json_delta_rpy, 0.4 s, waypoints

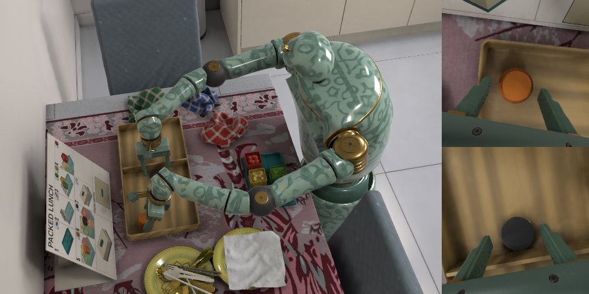R 709 -27 40, 2 27 -96, 100 -7 0, 71. L 775 157 52, 37 -8 -93, -21 -98 0, 70. Base. Camera 768 1131 1629, -15 -60 -79, -97 26 -1

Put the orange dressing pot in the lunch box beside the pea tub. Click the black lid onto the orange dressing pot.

{"right": {"position": {"x": 2.3, "y": 1.3, "z": -18.5}, "rotation": {"roll": 0.2, "pitch": 0.0, "yaw": 0.0}, "grip": 0.63}, "left": {"position": {"x": 7.6, "y": -2.8, "z": -17.3}, "rotation": {"roll": 0.0, "pitch": -0.2, "yaw": 0.1}}, "base": {"forward": 0.2, "left": 0.0, "turn_left": 0.0}}
